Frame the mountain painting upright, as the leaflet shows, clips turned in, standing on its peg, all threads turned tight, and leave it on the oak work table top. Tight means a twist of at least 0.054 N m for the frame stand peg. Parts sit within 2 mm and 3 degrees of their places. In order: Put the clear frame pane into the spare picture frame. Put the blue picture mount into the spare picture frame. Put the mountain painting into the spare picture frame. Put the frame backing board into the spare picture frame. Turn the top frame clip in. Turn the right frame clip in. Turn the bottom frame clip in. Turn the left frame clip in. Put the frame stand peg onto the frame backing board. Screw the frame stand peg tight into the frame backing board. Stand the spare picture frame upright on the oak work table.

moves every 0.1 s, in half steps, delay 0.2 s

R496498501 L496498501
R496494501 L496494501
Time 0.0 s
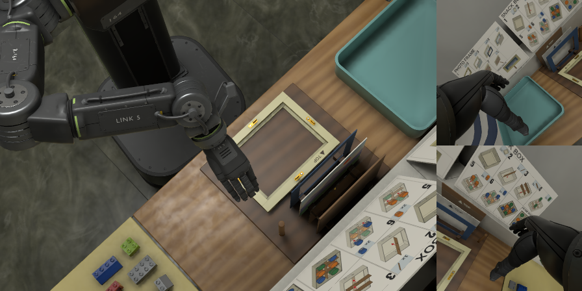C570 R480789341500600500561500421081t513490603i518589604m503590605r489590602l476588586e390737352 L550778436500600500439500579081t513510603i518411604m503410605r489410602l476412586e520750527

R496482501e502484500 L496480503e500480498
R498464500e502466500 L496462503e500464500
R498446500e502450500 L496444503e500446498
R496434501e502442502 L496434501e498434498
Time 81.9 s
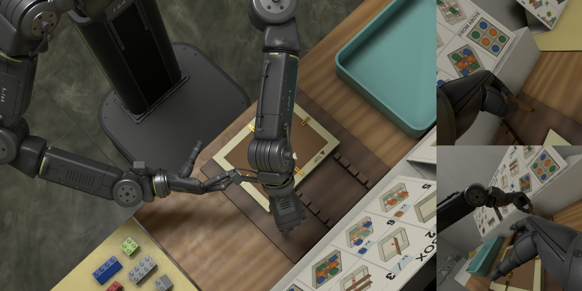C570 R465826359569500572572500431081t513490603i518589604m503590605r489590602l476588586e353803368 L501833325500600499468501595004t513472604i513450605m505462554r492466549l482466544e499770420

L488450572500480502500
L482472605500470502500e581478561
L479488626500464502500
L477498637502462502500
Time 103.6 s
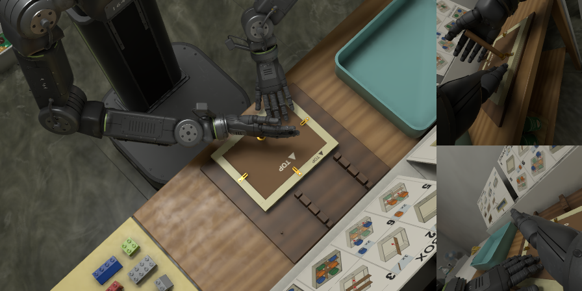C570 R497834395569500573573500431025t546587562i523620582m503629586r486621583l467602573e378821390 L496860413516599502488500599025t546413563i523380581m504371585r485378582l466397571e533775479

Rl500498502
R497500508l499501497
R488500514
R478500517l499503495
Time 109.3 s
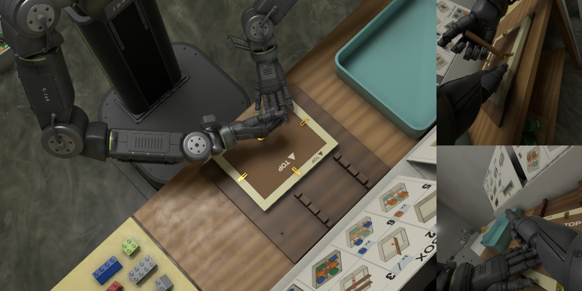C570 R496835396547505588588508453000t554580567i519547569m504547572r490544568l475541559e383815374 L496860413516599502488500599025t546413563i522380581m504371585r485378582l466397571e533775479

Ri501500500m500501500r501500500l500500501 Li501503503
R500500500i500501500m500501500r501500500l500500501
Ri500500499m500500499r500500499l500501500 Li501502502
Ri499500499m500500499r499500499l500500499 Li501503503
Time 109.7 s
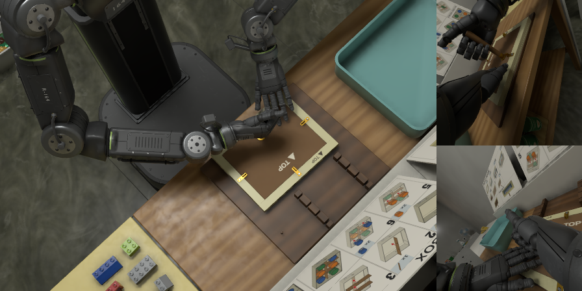C570 R496835396547505588588508452000t554580567i519541559m504541562r490539558l475538551e383815374 L496860413516599502488500599025t546413563i522380582m504371586r485378582l466397571e533775479

Ri500500499m500500499r499500499
Ri500500499m500500499r500500499
Lm504520517
hold
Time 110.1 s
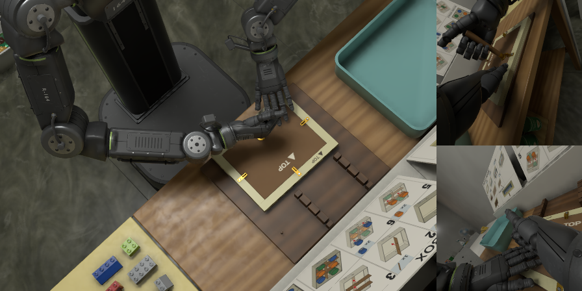C570 R496835396547505588588508452000t554580567i519542559m504542562r490540558l476538553e383815374 L496860413516599502488500599025t546413563i523380581m504371585r485378582l466397571e533775479

Ri500500499m500500499r500500499
Ri500500499m500500499
Rr500500499
Ri500500499m500500499r500500499
Ri500500499m500500499
Rr500500499
Ri500500499m500500499
Rm500500499r500500499
Ri500500499 Li500503504
Ri500500499m500500499r500500499
Rm500500499
Ri500500499r500500499 Lm505520517
hold
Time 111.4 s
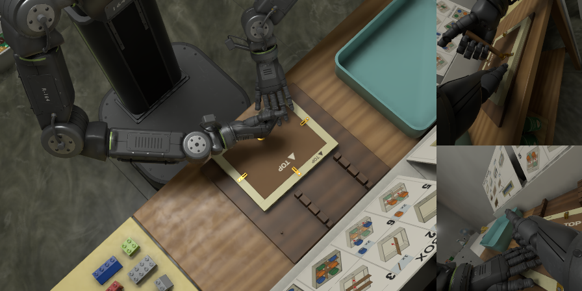C570 R496835396547505588588508452000t554580567i519542556m504542558r490540555l476538553e383815374 L496860413516599502488500599025t546413563i522379581m504371585r485378582l466397571e533775479

hold
Rm500500499
Lm505521517
Ri500500498m500500498r500500498l500500499
hold
Rm500500498
Ri500500498m500500498
Rr500500498l500500499
Rm500500498
Rm500500499r500500499
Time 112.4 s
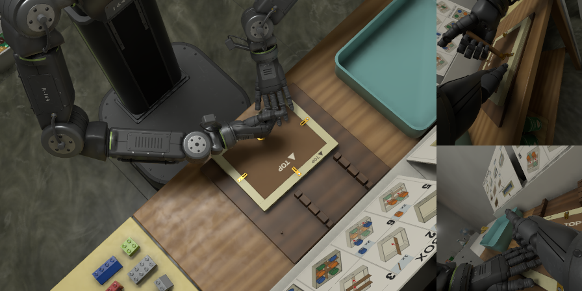C570 R496835396547505588588508452000t554580567i519542553m504542555r490539553l476538552e383815374 L496860413516599502488500599025t546413563i522379582m504371586r485378582l466397571e533775479

hold
Rm500500499
Li501504503
Ri500500498m500500497r500500498l500500499
Li501503502
Lm504521516
Ri500500498m500501497r500500498l500500499 Li500502502
